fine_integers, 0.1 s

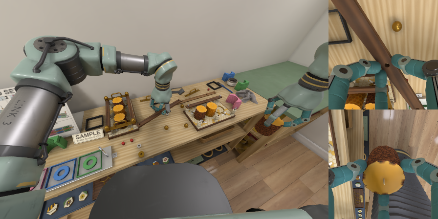R 348 -443 223, -1 0 -100, -99 12 1, 56, tips 0 -35 146, 31 18 146, -32 20 146. L 506 -15 146, 9 7 -99, -80 -58 -11, 15, tips 0 22 146, 6 -9 143, -8 -9 143. Base. Head -4 45. Camera 109 -9 548, 70 -4 -71, -6 -100 0
34817,-44336,22331,20840,-23467,-80,5646,0,-3497,14631,3122,1806,14631,-3206,1975,14640,50583,-1465,14574,-27057,13809,-768,1464,0,2208,14596,607,-940,14328,-848,-943,14293,0,0,0,-647,7857

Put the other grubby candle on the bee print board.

34685,-44395,22455,20871,-23467,-74,4175,0,-1885,14150,1017,649,13877,-1020,845,13842,50526,-1508,14678,-27046,13782,-782,10,0,1008,14096,107,60,13728,-248,-143,13794,1077,-3709,-609,-642,7857
